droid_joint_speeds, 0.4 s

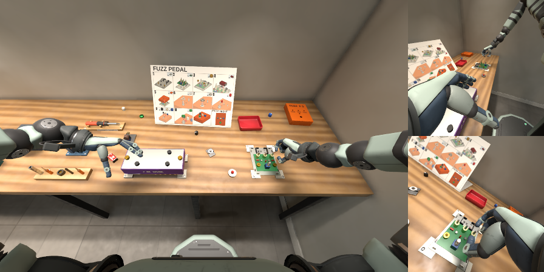R joints 148 38 -16 124 -14 10 -30, 456 -289 111, 2 33 -94, 100 -5 0, 14, tips 14 20 90, 14 56 91, 6 37 62, -8 34 55. L joints 154 43 -19 111 -39 -58 -35, 354 239 225, -56 -51 -66, -67 75 -1, 81, tips 13 10 103, 18 -89 104, 3 -89 105, -11 -90 102. Torso joints 738. Base. Head 0 52. Camera 129 0 645, 62 0 -78, 0 -100 0

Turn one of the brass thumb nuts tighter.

[-0.37, 0.40, 0.04, -0.08, -0.19, 0.38, 0.12, 0.83, 0.000, 0.000, 0.000, 0.000, 0.004, 0.001, 0.000, 0.000, 0.000, 0.000, 0.000, 0.002, 0.00, 0.00, 0.00, 0.00, 0.00, 0.00, 0.00, 0.00, 0.000, 0.000, 0.000, 0.000, 0.000, 0.000, 0.000, 0.000, 0.000, 0.000, 0.000, 0.000, 0.000, 0.000, 0.000, 0.000, 0.00, 0.00]
